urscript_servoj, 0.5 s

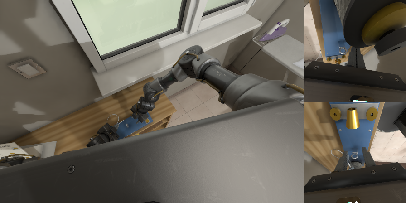R joints 67 5 -126 91 -28 -18 48, 367 41 100, -3 41 -91, -88 -45 -17, 40. L joints 24 43 -101 113 36 -48 0, 349 170 100, 59 -29 -75, 78 44 44, 2. Torso joints 913. Base. Camera 111 -14 848, 43 -11 -90, -24 -97 0
servoj([1.1754, 0.0805, -2.1934, 1.5932, -0.4833, -0.3137, 0.8398]) # right
rq_move(162) # right
servoj([0.4114, 0.7581, -1.7681, 1.9735, 0.6350, -0.8353, 0.0043]) # left
rq_move(251) # left
set_torso([0.913])
set_base([0.000, 0.000, 0.0000])

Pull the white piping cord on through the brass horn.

servoj([1.1754, 0.0540, -2.1917, 1.5420, -0.4751, -0.2762, 0.7941]) # right
servoj([0.3914, 0.7627, -1.7816, 1.9449, 0.6568, -0.7904, -0.0298]) # left
rq_move(255) # left
set_base([0.000, 0.000, 0.0001])
